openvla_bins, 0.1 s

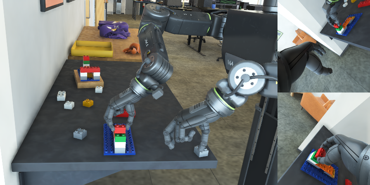R -56 99 798, -7 93 35, -99 -3 -13, 27, tips 13 19 104, 21 58 105, 5 58 105, -9 36 47, -18 35 43. L 108 119 619, -7 93 35, 98 13 -16, 52, tips 13 -7 104, 20 -72 105, 5 -72 105, -8 -33 56, -18 -33 50. Base. Camera 465, 7 -94 -35

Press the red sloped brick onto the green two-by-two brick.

128 128 128 128 127 128 37 128 129 128 128 128 128 128 128 128 128 128 128 128 128 128 128 128 128 128 128 128 166 128 128 128 128 128 128 128 128 128 128 128 128 128 128 128 128 128 128
